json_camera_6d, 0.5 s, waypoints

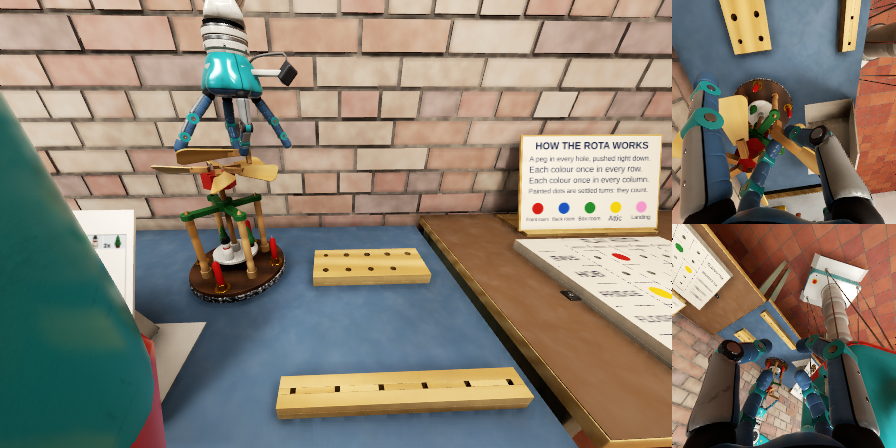R 368 -13 -177, -20 63 75, -96 2 -28, 40, tips 0 -26 123, 27 0 123, 0 27 123, -27 0 123. L -160 -128 377, -3 91 41, 64 33 -69, 8, tips 0 10 123, 85 0 117, 0 -12 123, -86 0 117. Base. Head 46 28. Camera 1161, 0 -88 -47
{"right": {"position": [0.368, -0.013, -0.177], "rotation": [0.196, 0.773, -0.603, -0.959, 0.023, -0.282], "gripper": 0.040, "thumb": [0.000, -0.026, 0.123], "index": [0.027, 0.000, 0.123], "middle": [0.000, 0.027, 0.123], "ring": [-0.027, 0.000, 0.123]}, "left": {"position": [-0.160, -0.128, 0.377], "rotation": [0.770, -0.246, 0.589, 0.637, 0.334, -0.694], "gripper": 0.008, "thumb": [0.000, 0.010, 0.123], "index": [0.085, 0.000, 0.117], "middle": [0.000, -0.012, 0.123], "ring": [-0.086, 0.000, 0.117]}, "base": [0.000, 0.000, 0.000], "head": [0.802, 0.487]}

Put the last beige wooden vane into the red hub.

{"right": {"position": [0.368, -0.013, -0.178], "rotation": [0.196, 0.773, -0.603, -0.959, 0.023, -0.281], "gripper": 0.039, "thumb": [0.000, -0.026, 0.123], "index": [0.027, 0.000, 0.123], "middle": [0.000, 0.027, 0.123], "ring": [-0.027, 0.000, 0.123]}, "left": {"position": [-0.255, -0.136, 0.423], "rotation": [0.515, -0.343, 0.785, 0.857, 0.237, -0.458], "gripper": 0.000, "thumb": [0.000, 0.006, 0.122], "index": [0.085, 0.000, 0.117], "middle": [0.000, -0.006, 0.120], "ring": [-0.085, 0.000, 0.116]}, "base": [0.000, 0.000, -0.001], "head": [0.801, 0.487]}
